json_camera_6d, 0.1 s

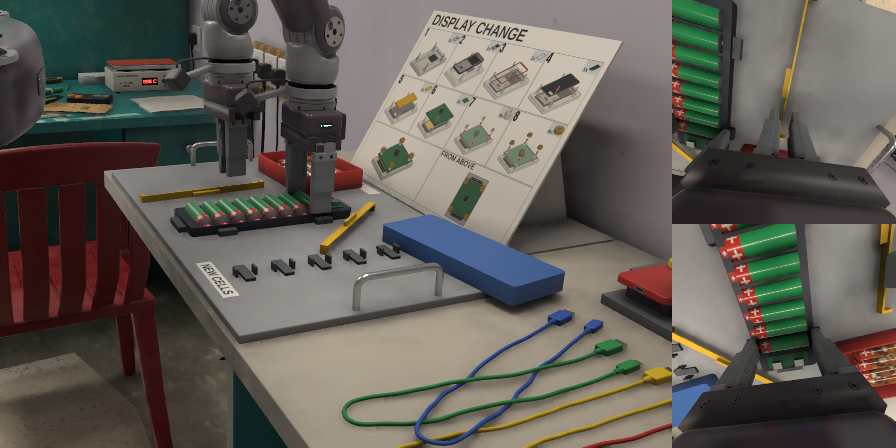R -39 -40 1092, -5 94 33, -43 -32 84, 74. L -152 -85 1165, -2 96 29, -51 -26 82, 16. Base. Camera 363, 4 -94 -33
{"right": {"position": [-0.039, -0.040, 1.092], "rotation": [-0.902, 0.103, -0.420, -0.430, -0.319, 0.845], "gripper": 0.074}, "left": {"position": [-0.152, -0.085, 1.165], "rotation": [-0.862, 0.132, -0.489, -0.507, -0.259, 0.822], "gripper": 0.016}, "base": [0.000, 0.000, 0.000]}

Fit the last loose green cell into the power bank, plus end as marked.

{"right": {"position": [-0.039, -0.040, 1.091], "rotation": [-0.905, 0.101, -0.414, -0.424, -0.313, 0.850], "gripper": 0.078}, "left": {"position": [-0.153, -0.086, 1.165], "rotation": [-0.862, 0.133, -0.489, -0.507, -0.259, 0.822], "gripper": 0.016}, "base": [0.000, 0.000, 0.000]}
